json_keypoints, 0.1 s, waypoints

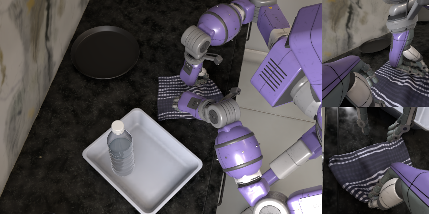R 191 -426 44, -64 -8 -77, 76 9 -64, 0, tips 15 36 126, 23 50 126, 4 50 126, -13 47 121. L 299 -336 76, -24 -23 -94, -49 87 -9, 40, tips 15 -19 125, 21 -75 125, 4 -75 125, -13 -75 122. Camera 793 238 1259, -29 -45 -85, -85 52 2
{"right": {"points": [266.9, -416.7, 136.1, 182.9, -426.6, 50.3, 198.2, -424.8, 37.5], "thumb": [15.2, 36.3, 126.2], "index": [22.7, 50.1, 125.6], "middle": [3.8, 50.2, 125.8], "ring": [-12.6, 46.9, 121.4]}, "left": {"points": [328.0, -307.4, 188.5, 284.1, -309.3, 72.8, 313.4, -361.7, 78.2], "thumb": [14.9, -19.3, 124.6], "index": [21.2, -74.6, 125.0], "middle": [3.8, -74.8, 124.8], "ring": [-12.7, -75.2, 121.7]}}

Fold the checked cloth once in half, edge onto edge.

{"right": {"points": [266.9, -416.8, 136.5, 183.0, -426.7, 50.7, 198.5, -424.9, 37.8], "thumb": [16.1, 55.3, 120.3], "index": [20.6, 40.6, 122.0], "middle": [4.4, 45.9, 123.5], "ring": [-12.6, 46.6, 121.2]}, "left": {"points": [327.8, -307.3, 189.4, 283.8, -308.4, 73.7, 312.9, -361.7, 79.2], "thumb": [14.8, -19.0, 123.7], "index": [20.4, -74.9, 125.2]}}
